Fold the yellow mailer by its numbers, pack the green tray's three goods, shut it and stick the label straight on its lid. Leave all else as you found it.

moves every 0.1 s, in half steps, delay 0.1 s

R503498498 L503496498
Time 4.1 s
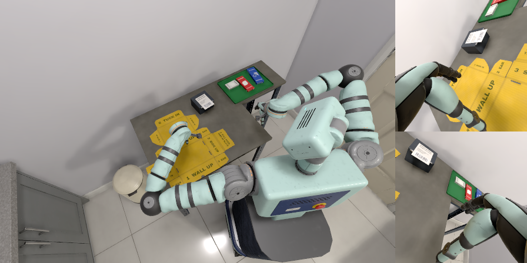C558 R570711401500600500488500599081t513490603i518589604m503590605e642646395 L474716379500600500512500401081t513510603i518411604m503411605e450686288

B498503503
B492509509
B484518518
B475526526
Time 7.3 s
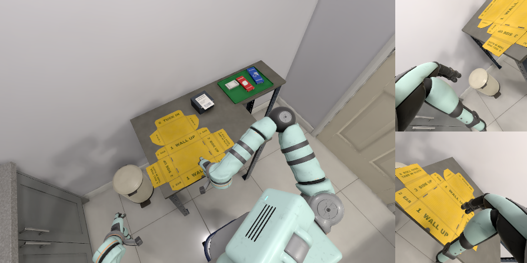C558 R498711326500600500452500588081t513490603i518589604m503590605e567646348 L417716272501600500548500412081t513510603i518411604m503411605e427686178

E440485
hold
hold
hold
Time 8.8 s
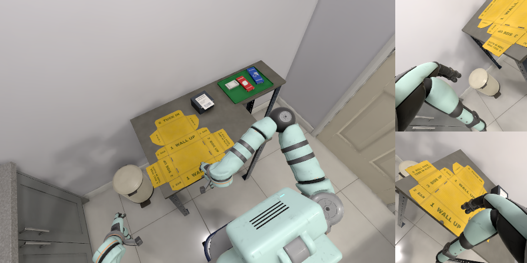C558 R499715320499598481455517588081t513490603i518589604m503590605e569650350 L417716272501600500548500412081t513510603i518411604m503411605e427685178

R507502433434516504500e523540517
R506492428426520505500e527542517
R501474425417528504500e532552520
R495454426409534504500e537560520
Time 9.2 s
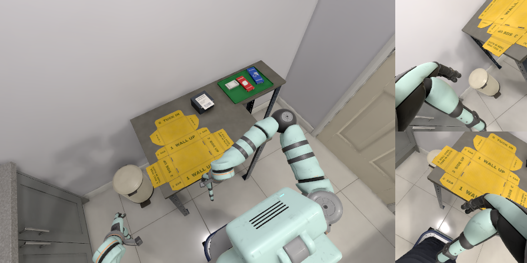C558 R499716306493582443463551578081t513490603i518589604m503590605e574657354 L417716272501600500548500412081t513510603i518411604m503411605e427686178

R488434439400540504500e543558517
R481412460393548502500e548558513
R475396488388554500500e551562510
R471388523383558497500e553566507
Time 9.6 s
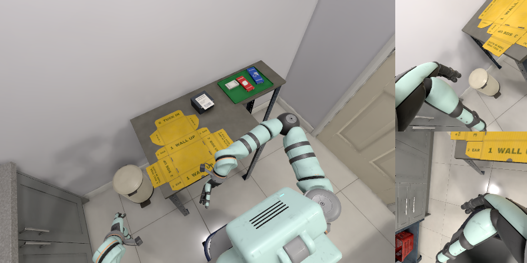C558 R495700290465518408479594526081t513490603i518589604m503590605e583669357 L417716272501600500548500412081t513510603i518411604m503411605e427686178

R469390563379564492500e558568503
R472404604376568488500e561566497
R482426639375568486500e562564491
R494456666374568480500e562562487
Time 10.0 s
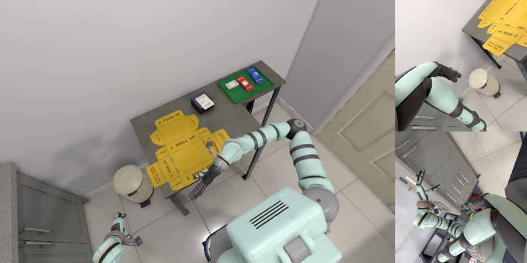C558 R487675304427452451479584450081t513490603i518589604m503590605e595681358 L417716272501600500548500412081t513510603i518411604m503411605e427686178

R512494680373568477500e563558482
R530532684376568477500e565554479
R551570672380566472500e562550475
R569594651383562472500e560542474
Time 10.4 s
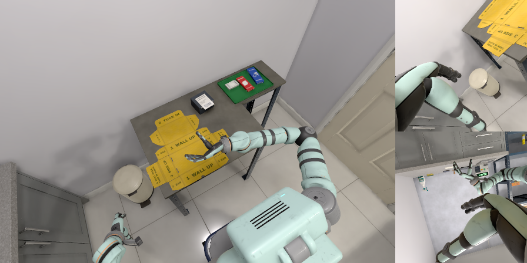C558 R487672340415457530455529415081t513490603i518589604m503590605e609692354 L417716272501600500548500412081t513510603i518411604m503411605e427686178

R583616622389558470500e557536472
R594626591393554470500e553530470
R599626560399550471500e552524469
R601620529406544471500e546518471
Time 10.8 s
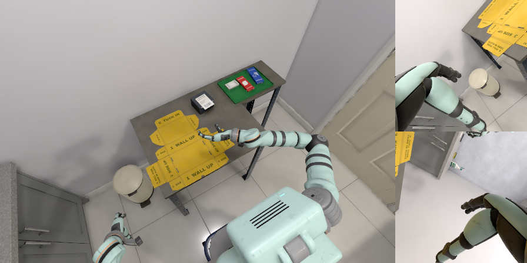C558 R506700374443534575418474449081t513490603i518589604m503590605e622700348 L417716272501600500548500412081t513510603i518411604m503411605e427686178

R598608504415540471500e541514472
R593594485424534472500e537510475
R586578472432528474500e534506476
R579562466440524476500e528502479
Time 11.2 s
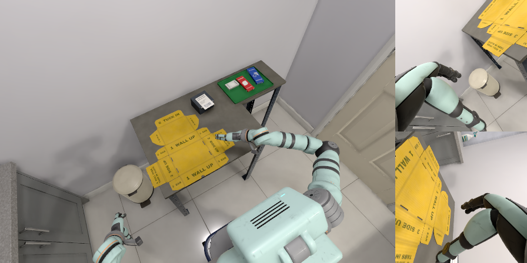C558 R528726376475584548403475494081t513490603i518589604m503590605e632703342 L417716272501600500548500412081t513510603i518411604m503411605e427686178

R566546464448520478500e523500483
R556534465457514483500e519500486
R544524470467510486500e516500488
R531514476476508489500e509500491
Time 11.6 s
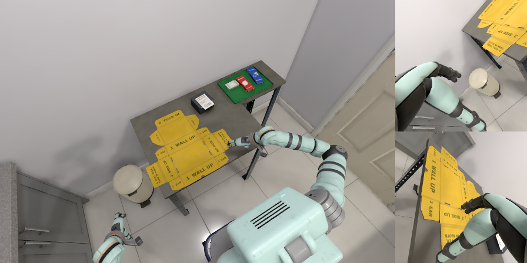C558 R543738368494599513402492516081t513490603i518589604m503590605e638703337 L417716272500600500548500412081t513510603i518411604m503411605e427686178

R520506484483506493500e505498496
R512502491e504500497
R505500496498500499500
hold
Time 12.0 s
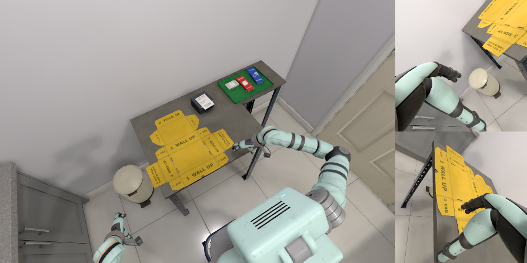C558 R548741364500600500402499520081t513490603i518589604m503590605e640703336 L417716272500600500548500412081t513510603i518411604m503411605e427685178

hold
hold
hold
R501494498
hold
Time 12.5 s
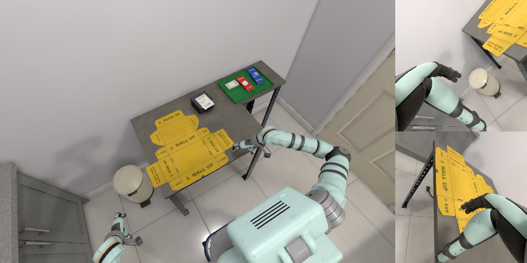C558 R548741364500600500402500520081t513490603i518589604m503590605e640703336 L417716272500600500548500412081t513510603i518411604m503411605e427686178

R504496497
hold
R501496498
hold
L501498498
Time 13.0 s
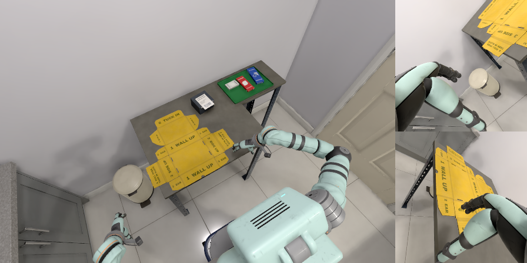C558 R548740363500600500402500520081t513490603i518589604m503590605e640703336 L417716272500600500548500412081t513510603i518411604m503411605e427686178

L503504504501504498500e498508503
L507518513499512497500e493524517
L512530527500522496500e488536530
L521542544501532494500e484544537
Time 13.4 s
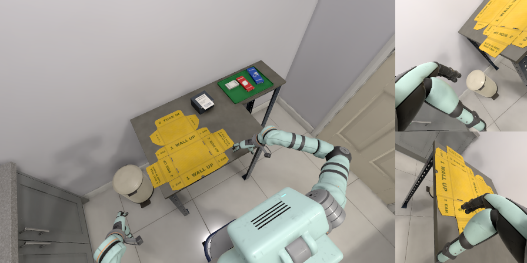C558 R548740363500600500402500520081t513490603i518589604m503590605e640703336 L417718273502600500544499410081t513510603i518411604m503411605e427688180

L532550557501540494500e482552554
L543552570502548497500e479556566
L557552578503554499500e479552580
L567548581504558500500e481544588
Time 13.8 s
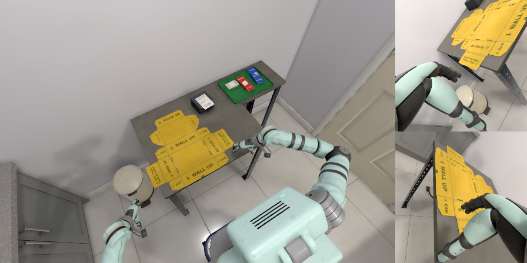C558 R548740363500600500402500520081t513490603i518589604m503590605e640703336 L425731288505600499511498401081t513510603i518411604m503411605e423698191

L569538577505556503500e484532587
L564528566503548506500e487520577
L553520548503540506500e492512564
L536510529504526505500e495506541
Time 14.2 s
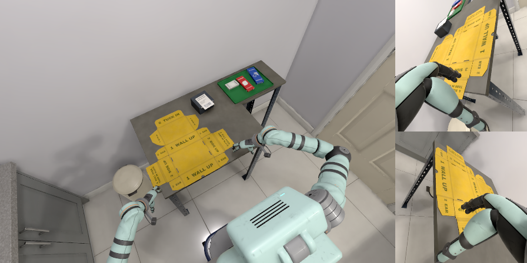C558 R548740364500600500402500520081t513490603i518589604m503590605e640703336 L438739302502600498475499403081t513510603i518411604m503411605e419705209

L518504512503512502500e498504520
hold
L501496498
L501496498500500500500
hold
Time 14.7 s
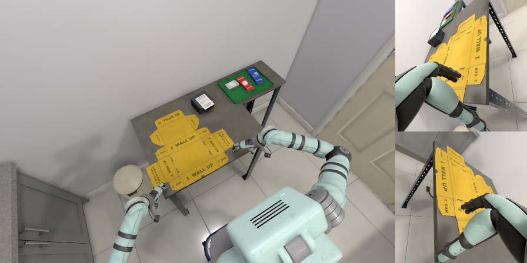C558 R548740363500600500402500520081t513490603i518589604m503590605e640703336 L443741307500600500463500407081t513510603i518411604m503411605e418706215

Lt504498501i500498499
Lt528480501i501489495m500493499
Lt548454491i502481490m500482495
Lt546431474i504472480m500472490
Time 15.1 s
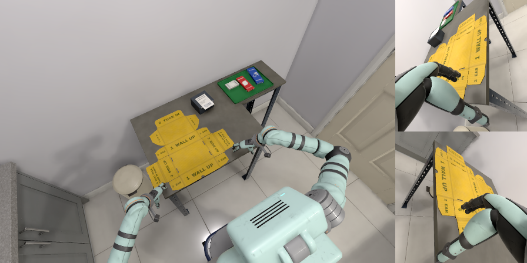C558 R548740363500600500402500520081t513490603i518589604m503590605e640703336 L443741307500600500463500407081t527502605i518407602m503407605e418706215

Lt516423461m500473487
Lt490440466m500481488
Lm500489491
Lt485486493i501496495m500493493
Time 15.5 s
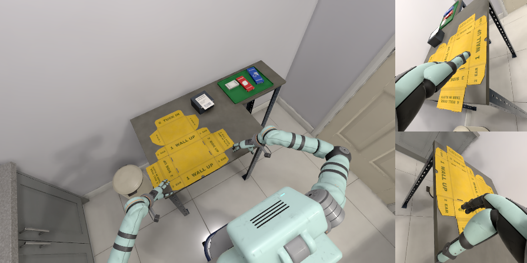C558 R548740363500600500402500520081t513490603i518589604m503590605e640703336 L443741307500600500463500407028t558421567i521385587m503377592e418706215

Lt492495498
Rt504502501i500502499
Rt528520501i501511495m500507499 Lt498499499
Rt548546491i502519490m500517496
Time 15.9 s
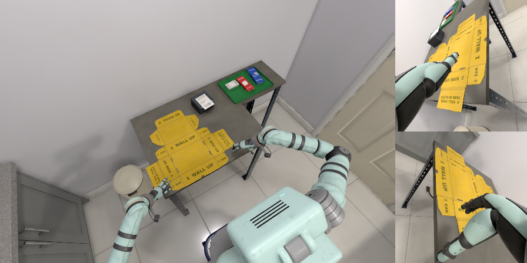C558 R548740363500600500402500520081t515490604i518589604m503590605e640703336 L443741307500600500463500407023t547413563i522383586m503372586e418706215

Rt546569474i504528480m500532486 Li500497496
Rt516577461m500531483
Rt490560466m500517489
Rm500508493
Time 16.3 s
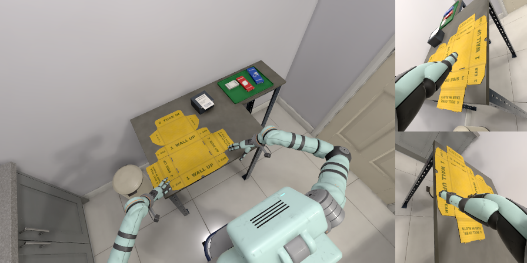C558 R548740363500600500402500520042t566564576i521614589m503623592e640703336 L443741307500600500463500407023t547413562i522383586m503372586e418706215

Rt485514492i501504495m500505495
Rt492505498
R492506473499498497500 L508502523495508504500
R474520428498492495500t498501499 L519510568485524510500
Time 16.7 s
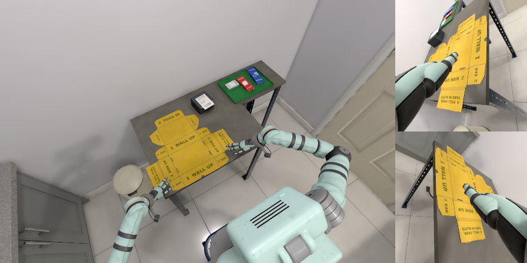C558 R548740363500600500402500520024t548586563i522616586m503629586e640703336 L443741307500600499463499407023t547413562i522383585m503372586e418706215

R461530401499488493500 L528514602478534515500
R457532392499488493500i500503496 L533516614477536517500
R451532395499488493500e442556509 L536514616479536518500
R437532403498488492500e417564513 L539512615479536518500
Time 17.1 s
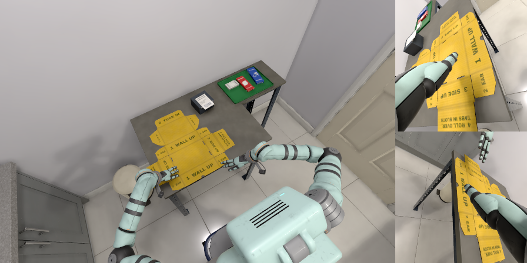C558 R539748342506600500401506512023t546587562i522617586m503629585e634709337 L448745329487598484442480421023t547413562i522383585m503372586e421707244

R430532404498488492500e404562513 L536520607481534517500
R434530401499488493500e402558503 L532534591486528513500
R455526395498490495500 L526546565492518510500i501497497
R488524386498490495500 L515558538
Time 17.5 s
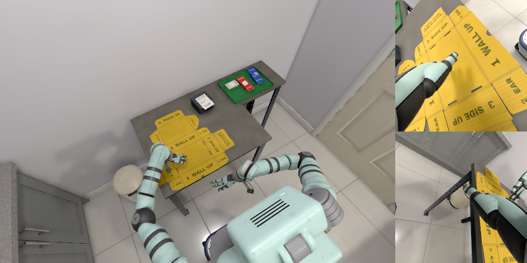C558 R525755320512599500401512503024t547587562i522617585m503629585e615723339 L455751351473593475429463440023t547413562i522382585m503372586e438704275

R509516406 L507554516502502501500
R507504454i501503497 L503536502i500498497
L503526499i500498497
R500498500498498499500 L500522500
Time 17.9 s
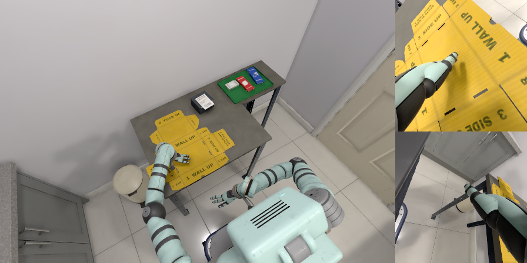C558 R526758305514599500401514500024t547587562i522618585m503629585e608730335 L456761355471593476428462442025t547413562i523380582m503371586e446706282

Ri500502497 L499522497i500498498
R500498504500500500500i500502497 L501520498
hold
Ri500502498 Li500498497m499502503
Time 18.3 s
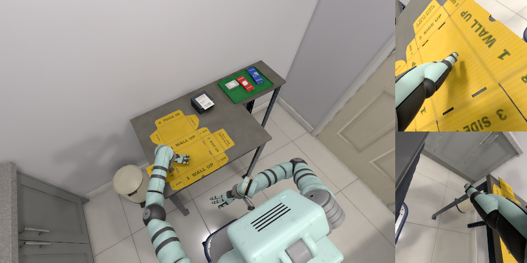C558 R526758305514599500401514499025t547587562i522619583m503629585e607730335 L456763355474594479427466440027t547413562i522379581m504368581e447708281

Li500499498m499503504
Lm499504505
Ri500502497 L503510495m498505506
R500502500 L508510486i500501500m499505507
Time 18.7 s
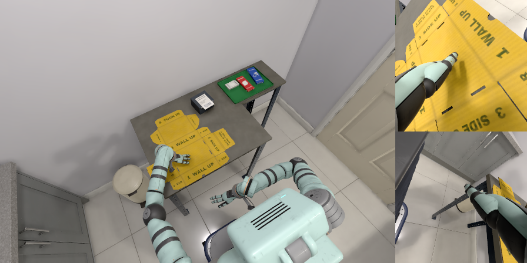C558 R526758305514599500401514499026t547587562i522621581m503629585e608730335 L456763355474594479427467440027t547413562i522379582m504367580e446708281

R500508500 L514510476i500503503m499506508
R501510498 L517510470i501500499m502507509
R501510498i500501498 L517510466i502499498m504508511
R501510498500502500500 L515510465i503498497m506509511
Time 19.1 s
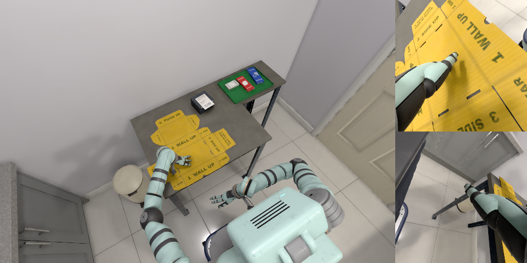C558 R526761305514599500401514499025t547587562i522620582m503629585e608730334 L459763352474594479428466439026t547413562i521381583m496367580e444710277

R499508497 L515510465i503499497m507510512
R499508497i500501498 L514510467i503499497m509510513
R499510497 L514510467i502499496m510511514
R499510497 L512510466i502499496m510512514
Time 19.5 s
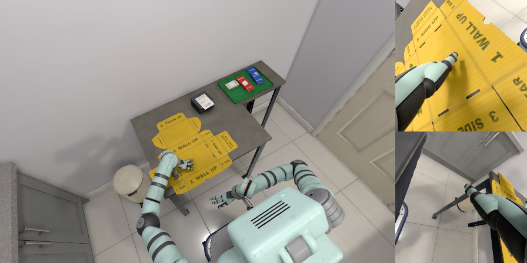C558 R526763305514599500401514500025t547587562i522619583m503629585e609732333 L462763346473594479428466439027t547413562i522380583m496367579e440712272

R501510498500502500500i501503497 L513510464m511512514
R500510500 L513510464i500500499m512512514
R498508499 L514510467i499499500m512514515
R499508497 L514510467i499499500m512514515
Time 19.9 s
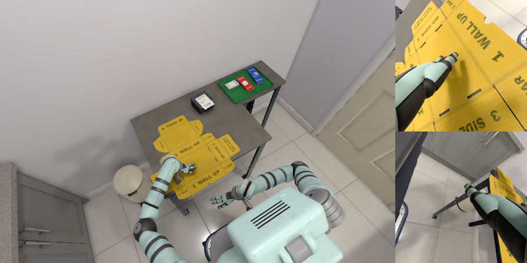C558 R525766305514599500401514501026t547587562i523621581m503629585e609733332 L465763340473594480428466439027t547413562i524380579m498368581e437714268

R501510498 L514510467i499500501m512515515
R501510498i500499500 L514512467i499501502m513515515
R499510497500502500500 L512512466m513517515
R498510499i500499501 L513512464m513517515
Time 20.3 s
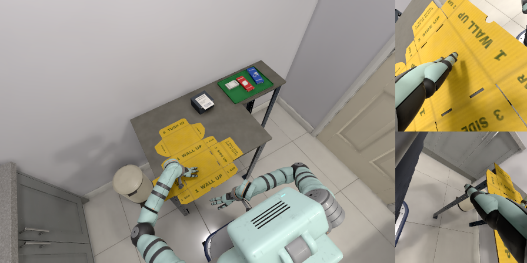C558 R525768305514599499401514501025t547587562i523621581m503629585e610734330 L468763335474594480428467439026t547413562i523379581m502369583e435715264

R498508499 L513512464m512518515
R499508497 L513514464m510518515
R501510498 L512514466
L508514477m509518515
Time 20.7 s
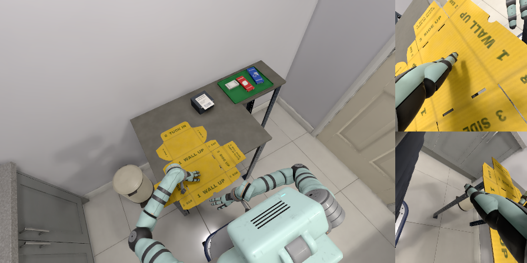C558 R525771305514599499401514502025t547587562i523620581m503629585e610735329 L471763329474595480428467439025t547413562i522380581m505370584e433715260

L503514486m509518515
hold
Lm509519515
L500508491m509519516
R504498500500498500500 L500484496
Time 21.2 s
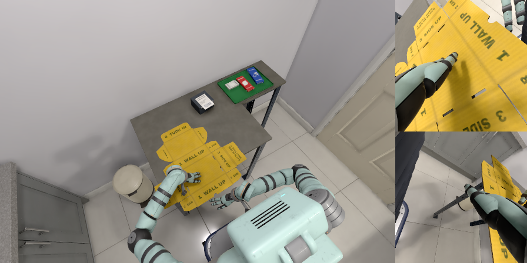C558 R525772305514599499401514502025t547587562i523620581m503629585e611735329 L472763328475595480428468438025t547413562i522380581m504371585e432716259

R506498501500496500500 L495460509491506509500m507519515
R503496502500496500500 L476460544494520515500m505515510e516468553
L456470579499534518500m497496498e534472567
L447484594501540519500m493487491e544474573
